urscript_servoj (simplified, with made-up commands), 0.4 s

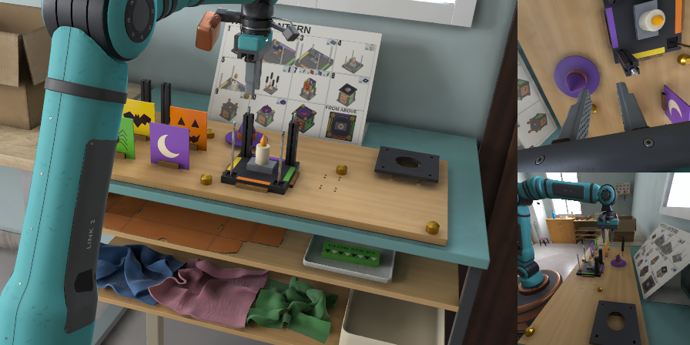R joints 3 15 83 0 83 -96, 806 -36 185, -2 0 -100, -100 -6 2, 32. Camera -422 -457 607, 86 27 -44, 33 -94 7
servoj([0.0473, 0.2592, 1.4495, -0.0043, 1.4437, -1.6785])
rq_move(181)

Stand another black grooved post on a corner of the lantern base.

servoj([-0.0971, 0.3284, 1.3827, -0.0012, 1.4413, -1.5345])
rq_move(178)
